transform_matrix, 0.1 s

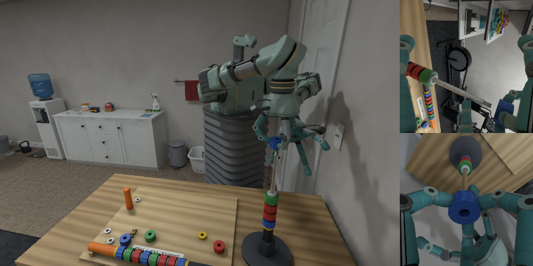R 611 -325 429, 0 1 -100, -87 49 1, 34, tips 0 -27 132, 20 13 132, -20 14 132. L 644 -249 372, 70 -50 -50, 64 15 75, 142, tips 0 82 147, 71 -41 147, -71 -41 147. Base. Camera 969 -763 671, -83 44 -35, 48 87 -4
right matrix: -0.495 -0.869 0.001 0.611 -0.869 0.495 0.013 -0.325 -0.012 0.005 -1.000 0.429; gripper: 0.034; thumb: 0.000 -0.027 0.132; index: 0.020 0.013 0.132; middle: -0.020 0.014 0.132
left matrix: 0.301 0.643 0.704 0.644 0.849 0.155 -0.505 -0.249 -0.433 0.750 -0.500 0.372; gripper: 0.142; thumb: 0.000 0.082 0.147; index: 0.071 -0.041 0.147; middle: -0.071 -0.041 0.147
base: 0.000 0.000 0.000

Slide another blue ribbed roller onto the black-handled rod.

right matrix: -0.495 -0.869 0.002 0.611 -0.869 0.495 0.013 -0.325 -0.012 0.005 -1.000 0.426; gripper: 0.020; thumb: 0.000 -0.022 0.129; index: 0.012 0.009 0.129; middle: -0.012 0.009 0.127
left matrix: 0.301 0.643 0.704 0.644 0.849 0.155 -0.505 -0.248 -0.434 0.750 -0.499 0.372
